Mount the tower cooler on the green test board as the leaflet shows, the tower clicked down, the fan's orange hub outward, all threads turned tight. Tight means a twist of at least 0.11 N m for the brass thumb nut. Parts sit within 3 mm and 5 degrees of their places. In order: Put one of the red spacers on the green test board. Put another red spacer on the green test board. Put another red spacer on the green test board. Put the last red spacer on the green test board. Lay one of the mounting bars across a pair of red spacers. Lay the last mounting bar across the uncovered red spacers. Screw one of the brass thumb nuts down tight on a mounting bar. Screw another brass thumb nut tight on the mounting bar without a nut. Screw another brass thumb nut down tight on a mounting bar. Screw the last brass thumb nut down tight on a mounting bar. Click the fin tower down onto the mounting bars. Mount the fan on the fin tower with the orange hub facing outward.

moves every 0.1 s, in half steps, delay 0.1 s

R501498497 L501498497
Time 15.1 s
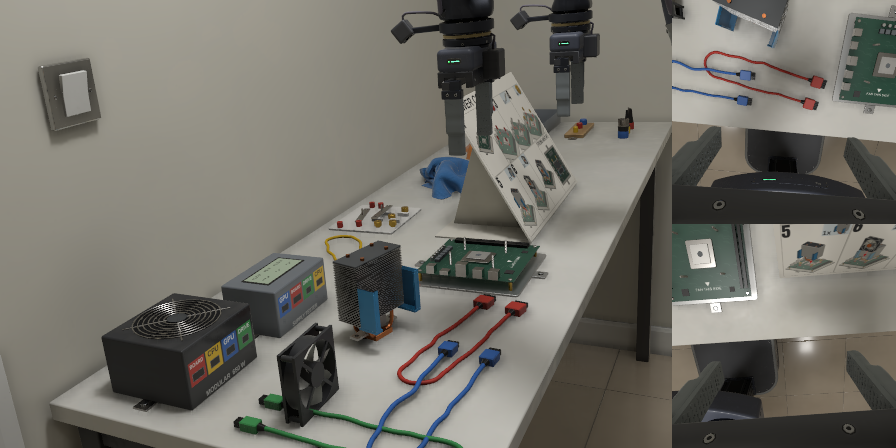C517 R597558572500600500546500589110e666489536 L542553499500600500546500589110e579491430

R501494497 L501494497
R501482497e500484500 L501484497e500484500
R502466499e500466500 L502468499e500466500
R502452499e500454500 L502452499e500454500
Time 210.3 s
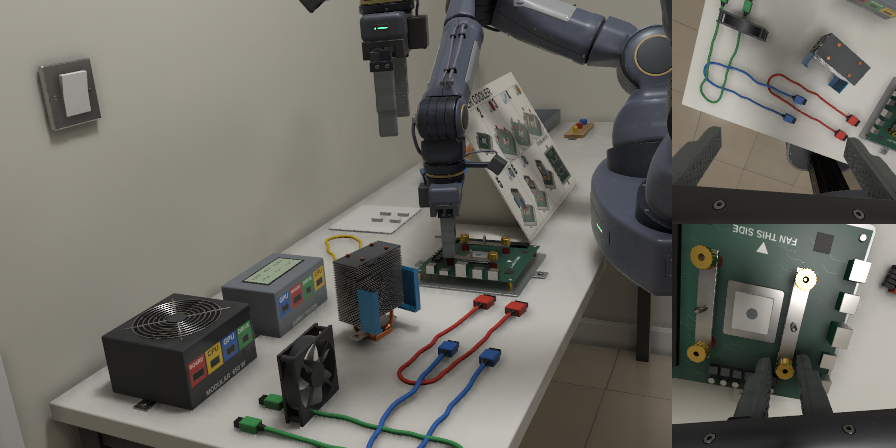C517 R539611550500600500481500402015e564508610 L515539473500600500520500598110e591464458

R502498501501500502500
hold
R502498501500508500495
R502498501500550500500
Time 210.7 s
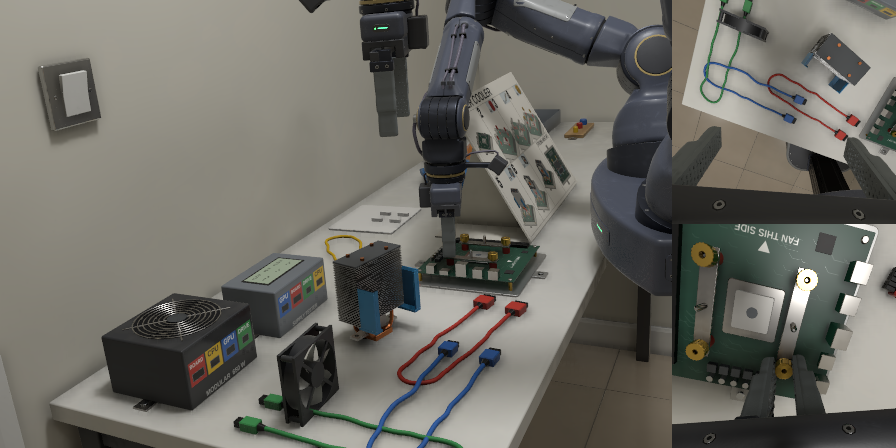C517 R539611550500600500481500402014e564508610 L515539473500600500520500598110e591464458

R502498501500596500500
R502498501500620500500
R502498501500624500500e503480481
R502498501500626500500
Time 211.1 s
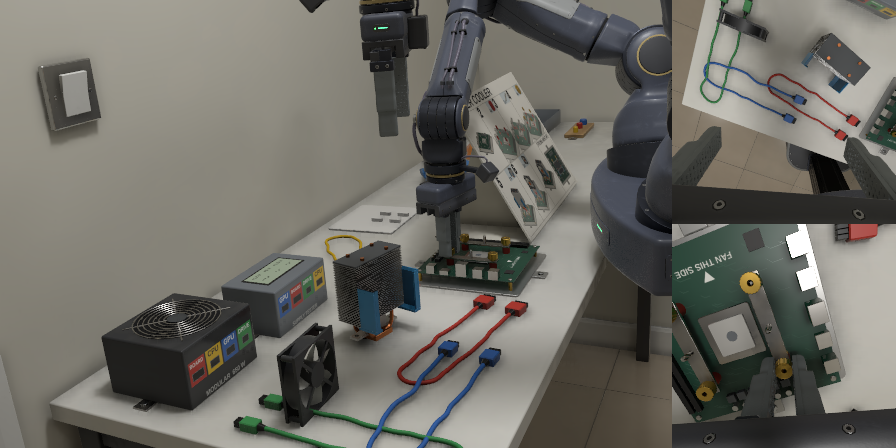C517 R539611551500600500425500434014e565504607 L515539473500600500520500598110e591464458

R502498501500626500500
R502498501500626500500
R502498499500626500500
R500498500500624500500e504478470
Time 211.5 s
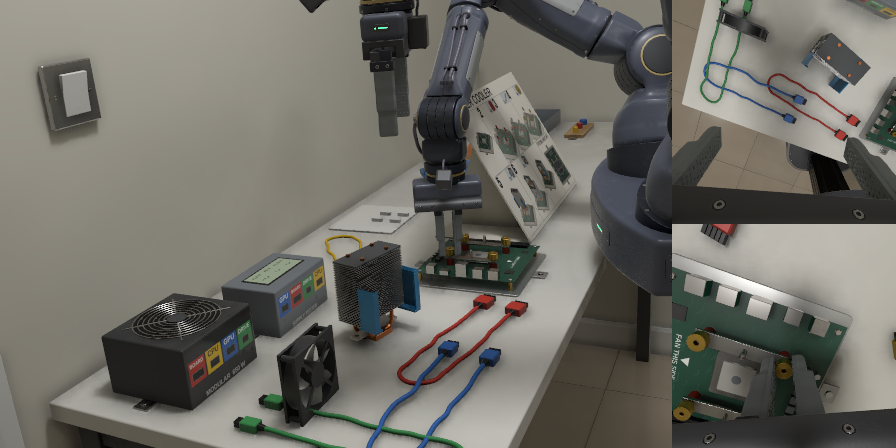C517 R539611551500600500402500518014e566499601 L515539473500600500520500598110e591464458

R500498500500624500504
R500498500500626500500
R501498502500624500500
R501498502501624502500
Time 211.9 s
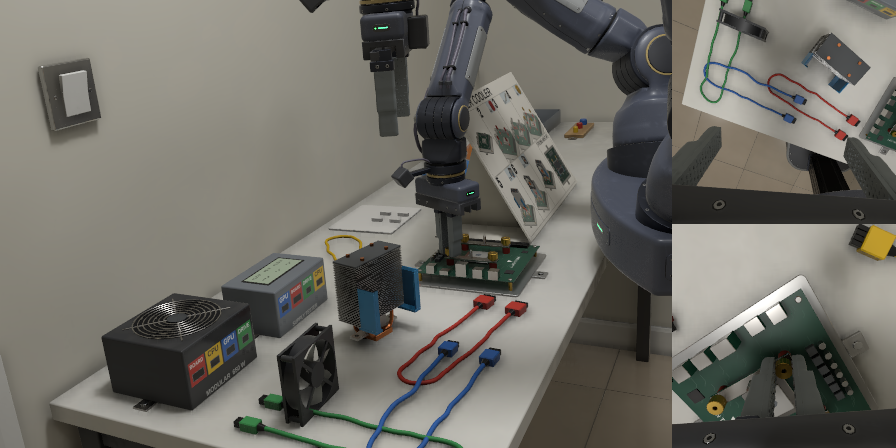C517 R539611550500600500452500588014e567494594 L515539473500600500520500598110e591464458

R501498502501624502500e510480460
R501498502500626500500
R501498502500626500500
R501498502500624500500
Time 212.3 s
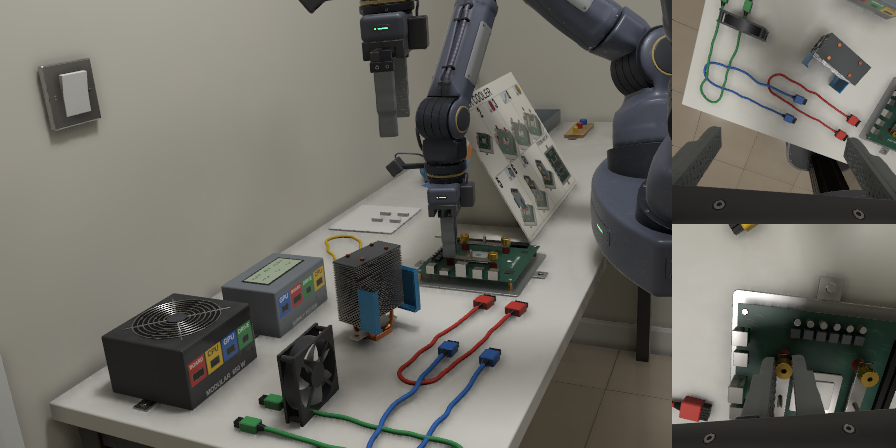C517 R539611550500600500539500592014e569489586 L515539473500600500520500598110e591464458

R501498502502624499500
R501498502502626499500
R501498502502624501500e510488454
R501498504501624502500
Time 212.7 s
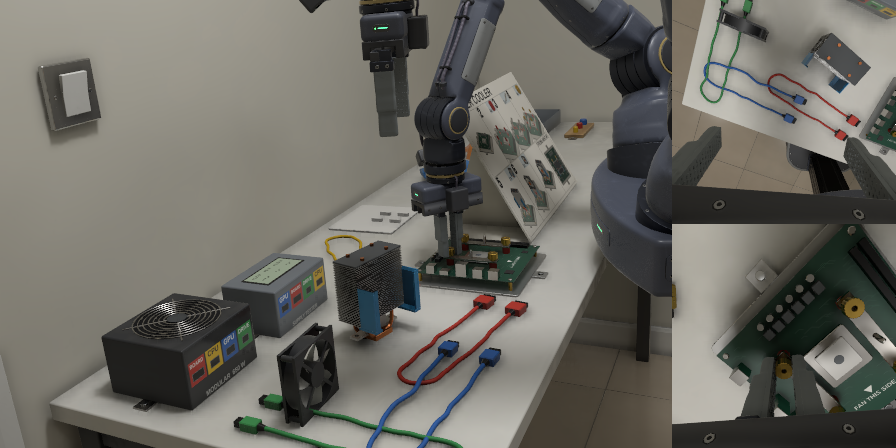C517 R539611550501600500596500527014e572486575 L515539473500600500520500598110e591464458

R501498504501624502500
R501498504500626500500
R501498504502616499500
R501498504502576499500
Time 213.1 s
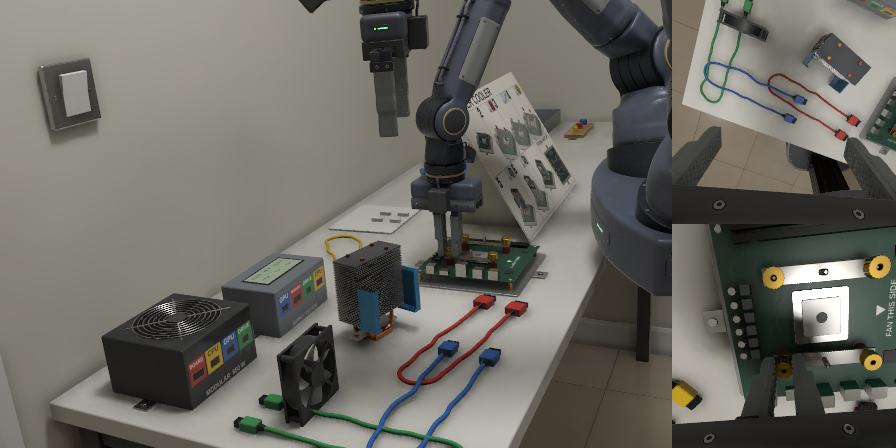C517 R539611550500600499582500442014e574484566 L515539473500600500520500598110e591464458

hold
hold
hold
R502498501500500500500
hold
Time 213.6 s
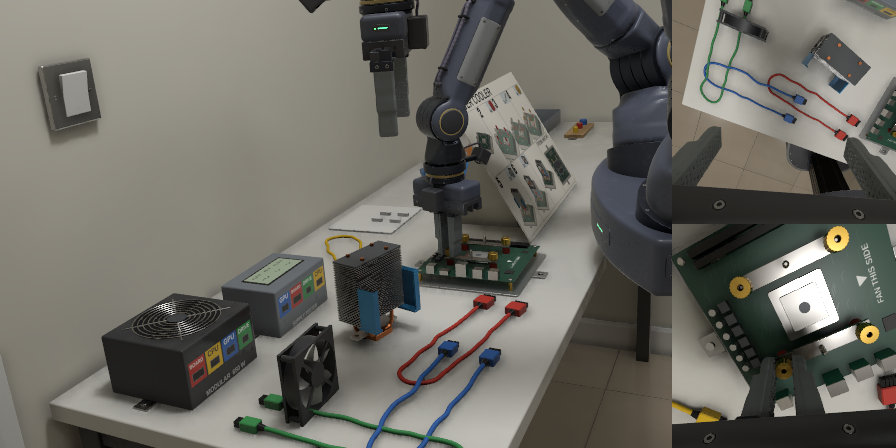C517 R539611550500600500566500425014e575484562 L515539473500600500520500598110e591464458

hold
hold
R502498501500498500510
R502498501500500500509
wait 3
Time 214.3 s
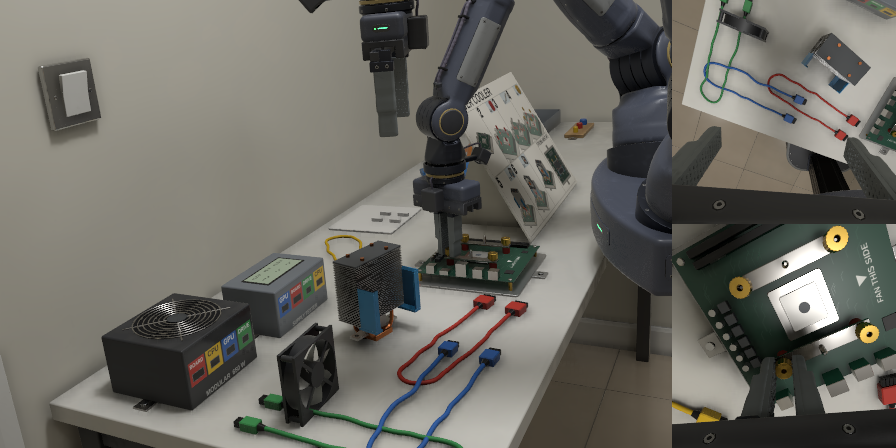C517 R539611550500600500566500425015e575484562 L515539473500600500520500598110e591464458

hold
R502500501501480502500
R502500501501434502500
R502498501500394500500
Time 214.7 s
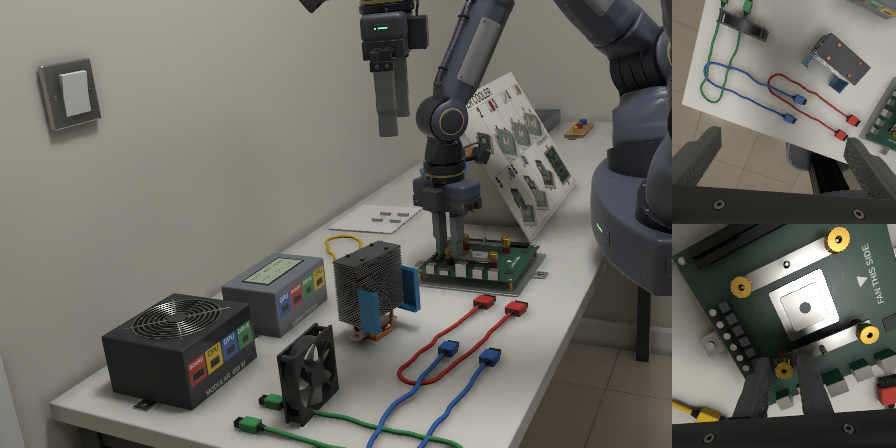C517 R539611550500600500570500428023e575484562 L515539473500600500520500598110e591464458

R501498502500380500500
R501498502500378500500e485508554
R502498501500376500500
R502498501500376500500
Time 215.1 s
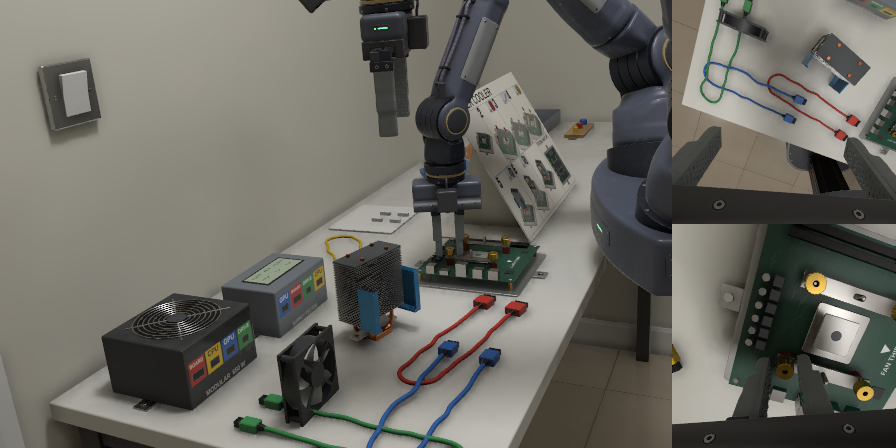C517 R539611550500600500600500501023e573485571 L515539473500600500520500598110e591464458

R502500501500378500500
R502500501500376500500
R502498501500374500500e485522554
R502498499500374500500
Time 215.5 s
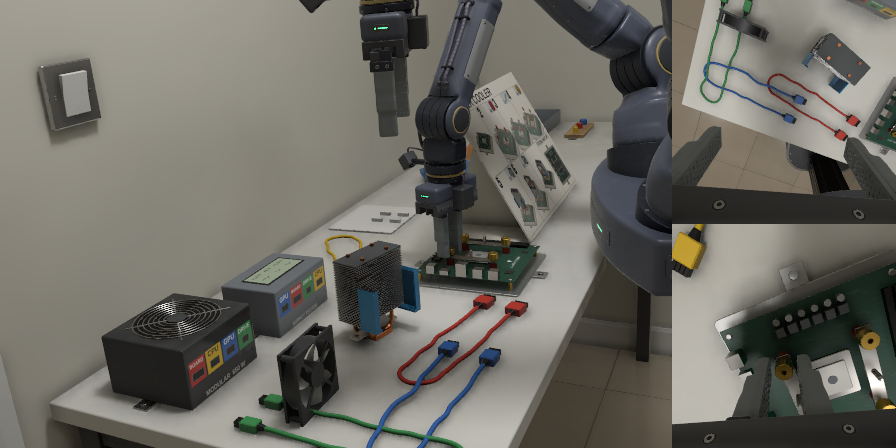C517 R539611551500600500562500578023e570487581 L515539473500600500520500598110e591464458

R502500499500374500500
R502500499500374500500
R502498501500374500500
R502498501500376500500
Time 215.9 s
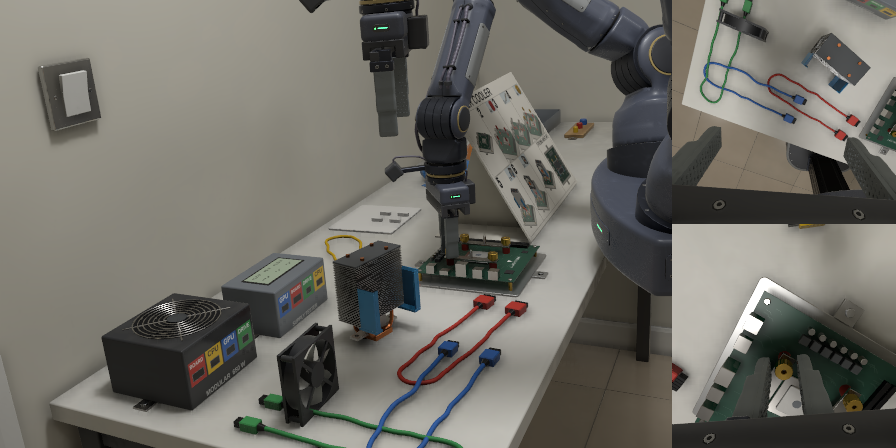C517 R539611550500600500477500597023e568492590 L515539473500600500520500598110e591464458

R502500501500378500500e488530540
R502500501500376500500
R502500501500376500500
R502498499500376500500
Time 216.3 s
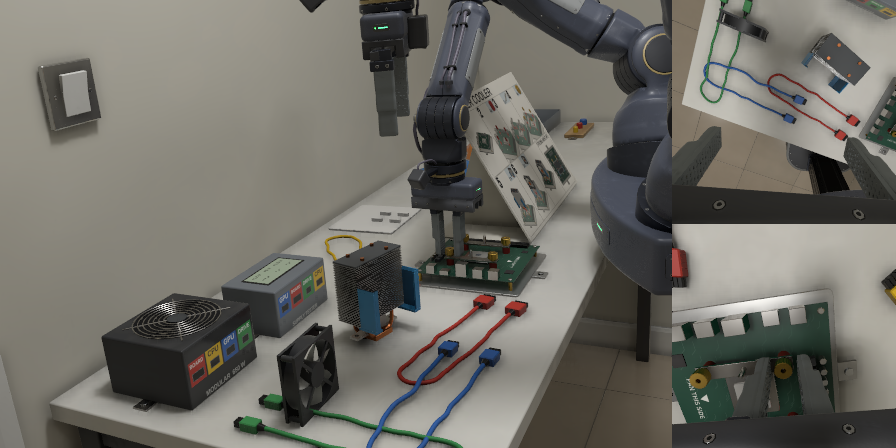C517 R539611551500600500410500543023e566497599 L515539473500600500520500598110e591464458

R502498499500374500500e494530531
R501500502500378500500
R502500501501376502500
R502498499501374502500
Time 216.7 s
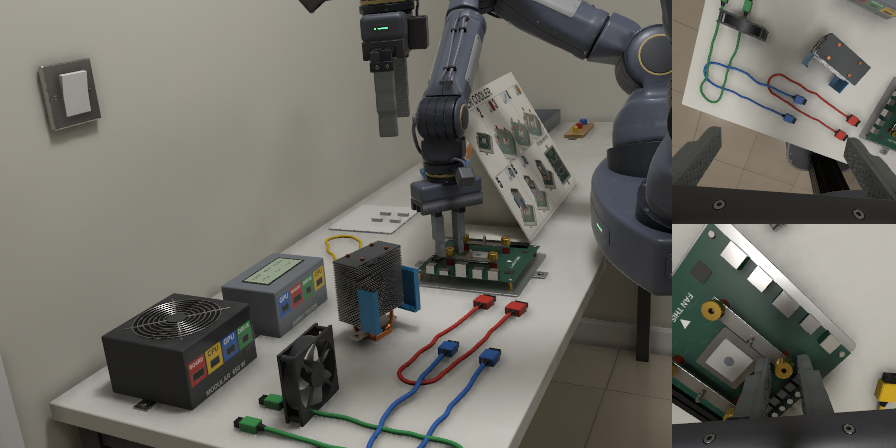C517 R539611551500600500410500457023e565503605 L515539473500600500520500598110e591464458

R504498499500374500500e494532524
R501500502500394500487
R501500502500440500500
hold
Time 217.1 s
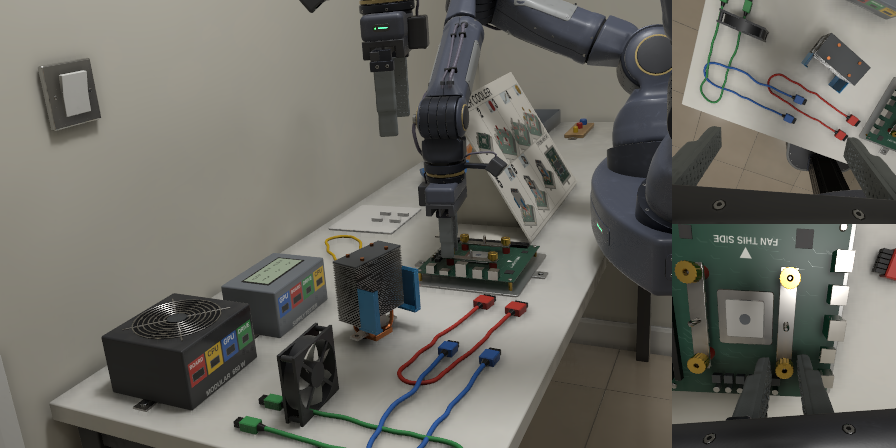C517 R539611551500600500473500404023e564508610 L515539473500600500520500598110e591464458

hold
hold
hold
R502498501500518500500
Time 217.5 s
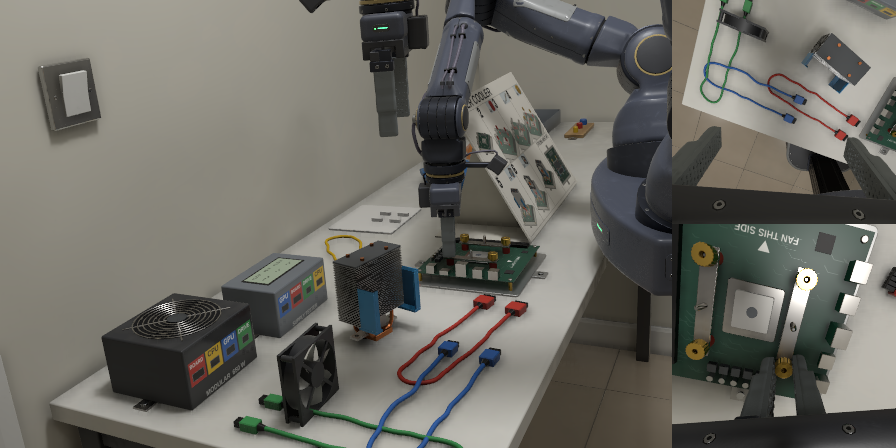C517 R539611550500600500482500402014e564508610 L515539473500600500520500598110e591464458

R502498501500564500495
R502498501500604500500
R502498501500624500500e503478481
R502498501500626500500
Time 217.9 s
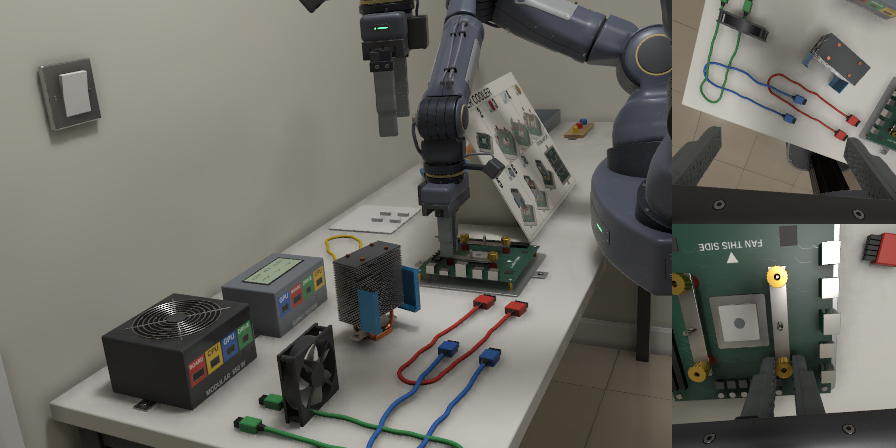C517 R539611551500600500445500416014e565506608 L515539473500600500520500598110e591464458

R502498499500626500500
R502498499500628500500
R502498499500626500500e505476472
R502498499500624500500
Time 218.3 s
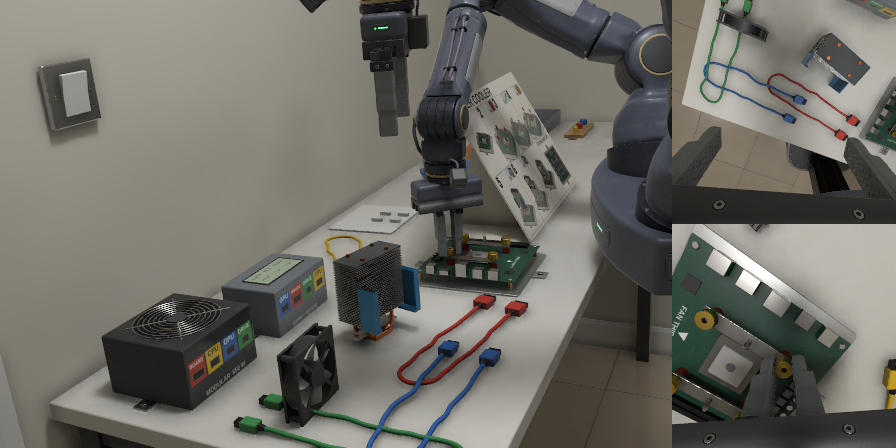C517 R539611551500600500400500492014e566500603 L515539473500600500520500598110e591464458

R500498500500624500500
R500498500500624500500
R500498500501626502500e507478465
R500498500501624502500
